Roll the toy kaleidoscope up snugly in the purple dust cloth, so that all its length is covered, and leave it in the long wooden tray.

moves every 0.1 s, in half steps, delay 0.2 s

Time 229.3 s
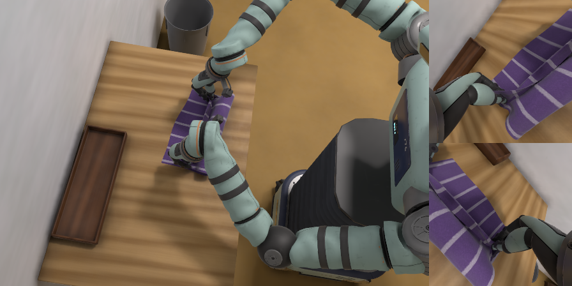C565 R517743394533594494408534520000t513534605i519543606m503538605e574667443 L505744345533594493592466480000t512458604i520455606m502460607e556717287

R502496500i495476486 Lt506469482
R502494500t503525487i497483492m501496496 L502494498t504480490i497517492m502506495
Rt501506496i498499498m500507500 Lt501502499i498499499m500493499
R502490498t500491499i499512500m500514501 Lt501519502i499490499m500485499
R502470498501500506500t500488500i500514500m500515501 L502496498t502523501i499487499m500485499
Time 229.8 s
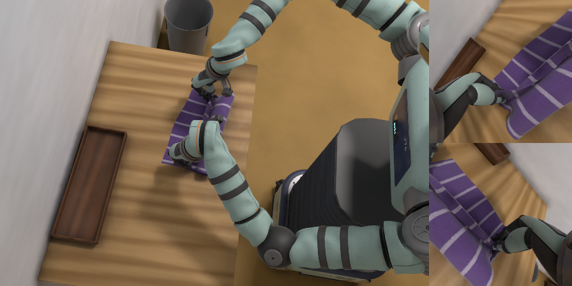C565 R517743394533594493408534520000t513535605i518543606m504539605e574667443 L505744345533594493592466480000t512457604i519454607m503458607e556717287

R502450500501500514500t500487500i500512499m500512500 L502490498t502525500i499487498m501486498
R498442510503500517500t500494501i500504500m500505500 L502470498501500506500t500511499i500494499m501494499
R496444520503498517500t500499500i500499500m500501500 L504452501502500513500t500503500i500499500
R493462527501492518500 L508440503503500515500
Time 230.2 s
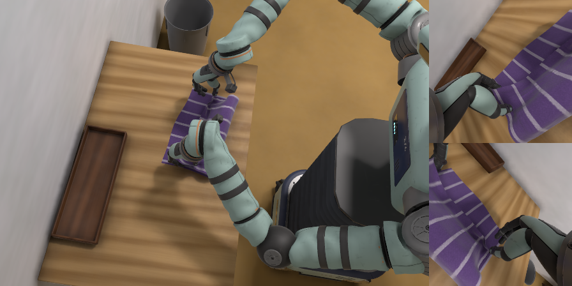C565 R517736395526596494406527520019t513524604i518556605m503555605e576664444 L505742344533594493592467480026t513480604i517441605m503441605e556717287

R490484535500484520500 L513438506505500517500
R483494550500478522500 L537460521505498519500i500501500m500501501
R476498563500478524500 L561486536504496523500
R475498571502476525500 L579502545504496523500
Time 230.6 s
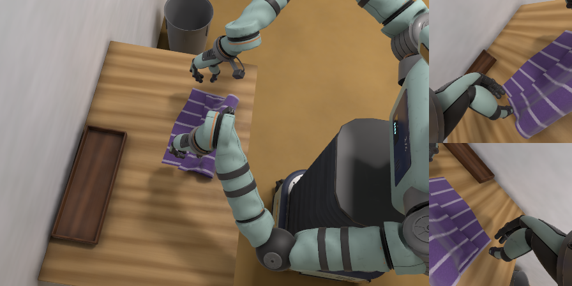C565 R514730402512599497401512512018t513524604i518555606m503555605e582660450 L507731346520598496596479480027t513480605i518441605m504441605e555715285

R474498575501476527500 L590512551504496523500
R474498575499476526500 L589514549504494523500
R475500571500476524500 L583512546505494519500
R479498557500482520500 L563510536503496515500
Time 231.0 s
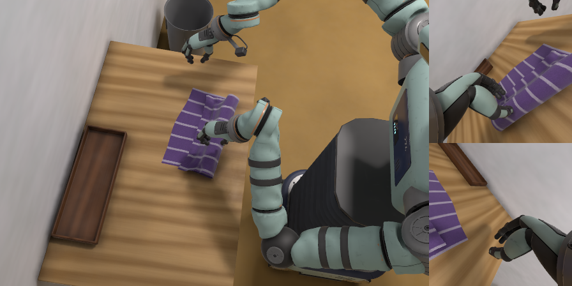C565 R507730418493600497400493493018t513524604i518555606m503555605e591664460 L524732357501600499598498483026t513480605i518441605m504441606e559722288

R486496540501488516500 L543506522502498509500
R492496519500492510500 L523502508501500504500
hold
hold
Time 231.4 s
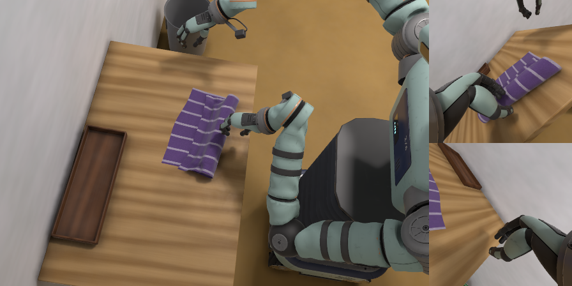C565 R502730430480598495404479480018t513524604i518555606m503555605e597667465 L535735364491600501599509486026t513480605i518441605m504441606e565729294

L500496498
hold
hold
R503496494
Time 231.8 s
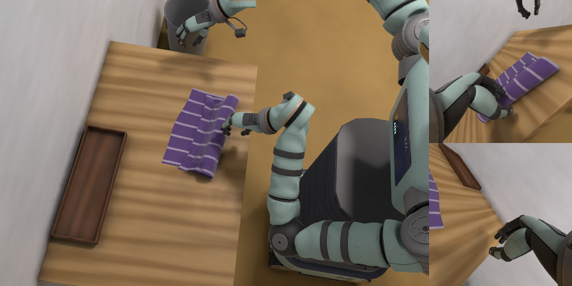C565 R502730430479598495404479480018t513524604i518555606m503555605e597667465 L535735364491600501598509485026t513480605i518441605m504441606e565729295

hold
hold
hold
Lt503498500i500496501m500499500
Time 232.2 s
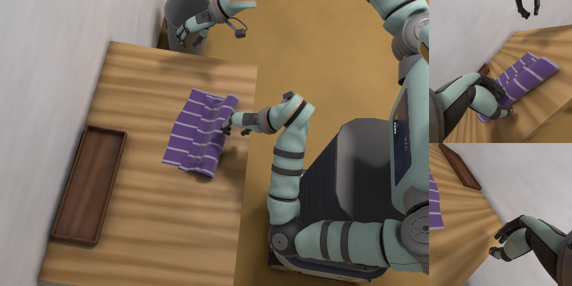C565 R502730429479598495404479480018t513524604i518555606m503555605e597667465 L535735364491600501599509485026t513480605i518441605m504441606e565729295

Lt523488498i501480500m500490502
Lt539471488i503461493m499472502
Lt539456474i504453483m500446492
Lt518449464i504460478m500447484
Lt496457467i502479486m501461479
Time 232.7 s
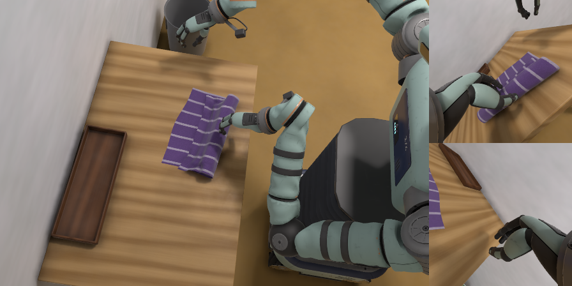C565 R502730429479598495404479480018t513524604i518555606m503555605e597667465 L535735364491600501599509485033t544463600i519413603m503422609e565729295

Li501492493
Lt491489491i500495494m500491491
Lt494496498
L503506496500502500500
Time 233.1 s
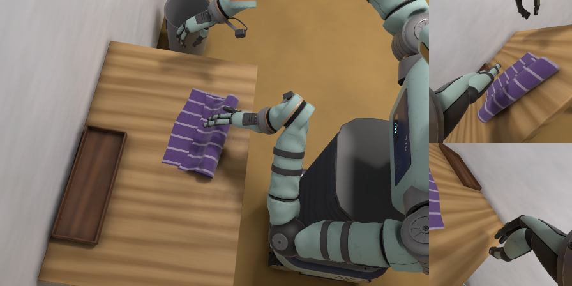C565 R502730429479598495404479480018t513524604i518555606m504555605e597667465 L535735364491600501599509485023t550415563i522384586m504374589e565729295

L501522494500506500500i500499500
L499536492500508500500i500499500
L498546489500510500500
L500546490502510498500
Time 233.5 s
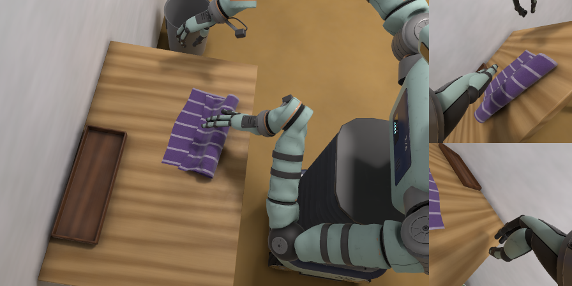C565 R502730430479598495404479480018t513524604i518555606m503555605e597667465 L535739364491600501598509482025t547413562i522380581m504371586e565729292

L499536492502508498500
L501526494500506500500
L503522496
L502516498
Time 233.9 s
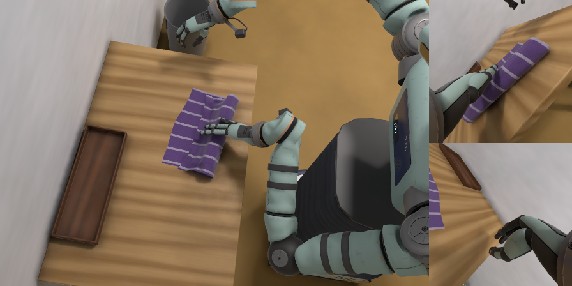C565 R502730429479598495404479480018t513524604i518555606m503555605e597667465 L535748362492600502597509476025t546413562i522379581m504371586e565729284

L500506498
L490506500500500500500
L470510507500500502500i501502502
L453516512501500504500t500501502
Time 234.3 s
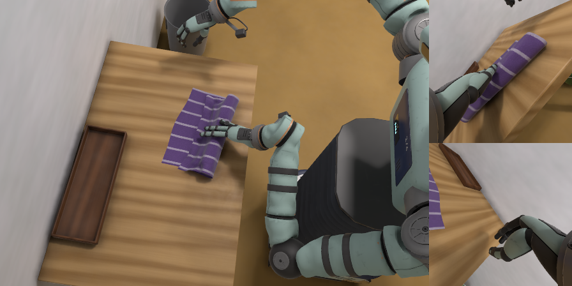C565 R502730429479598495404479480018t513524604i518555606m503555605e597667465 L535751362491600503596509475025t546412561i522378580m504371586e565729283

L443518514501500506500e478474508
L438520515499500506500e477472514
L438516515499500506500t499503505e483476517
L438520515499500506500t499502504e486480520
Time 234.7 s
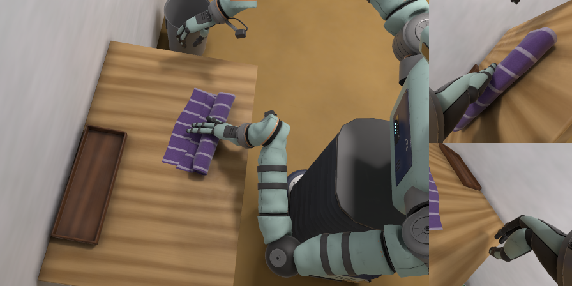C565 R502730429479598495404479480018t513524604i518555606m503555605e597668465 L523753365485599505596515475023t548411559i523380582m504371586e562725283

L438518515501500508500t499502505e486480522
L443520514501500508500t499501503e488484522
R498500498 L447522511499498506500e492488523
L465506504499498506500e495488515
